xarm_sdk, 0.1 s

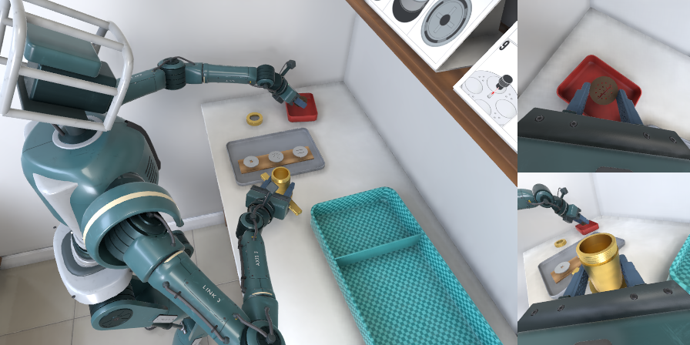R 454 -132 92, 80 54 -25, 56 -83 1, 53. L 751 197 52, 68 -4 -73, -5 -100 0, 49. Base. Camera 65 -679 902, 33 57 -75, 86 -52 -2
right.set_servo_cartesian([453.6, -131.6, 92.3, 178.1, -75.2, 36.1])
right.set_gripper_position(413)
left.set_servo_cartesian([750.6, 196.5, 52.3, 179.8, -43.0, -2.7])
left.set_gripper_position(377)
base.move(0.0, 0.0, 0.0)

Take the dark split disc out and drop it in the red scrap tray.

right.set_servo_cartesian([453.1, -131.6, 93.9, 177.8, -75.5, 36.3])
right.set_gripper_position(337)
left.set_servo_cartesian([748.7, 196.9, 36.7, 179.8, -43.1, -2.7])
left.set_gripper_position(348)
base.move(-0.1, 0.0, 0.0)
